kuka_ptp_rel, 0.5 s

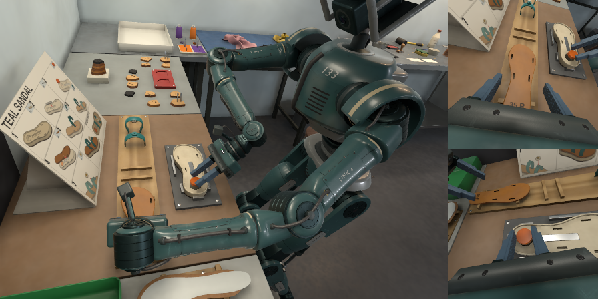R joints 82 0 -111 104 -155 83 107, 447 103 878, 76 17 -62, 22 -98 0, 31. L joints 62 30 -37 38 95 -93 89, 600 257 893, 2 -76 -65, -100 -2 0, 86. Torso joints 377. Base. Camera 559 692 1443, -23 -77 -60, -97 18 14

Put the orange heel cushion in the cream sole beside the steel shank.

R: PTP_REL {A1 -1.49, A2 -0.11, A3 -1.23, A4 -1.05, A5 -1.69, A6 -0.73, A7 0.64}
R: GRIP(27.6)
L: PTP_REL {A1 -0.02, A2 0.02, A3 0.01, A4 0.05, A5 0.01, A6 0.00, A7 0.02}
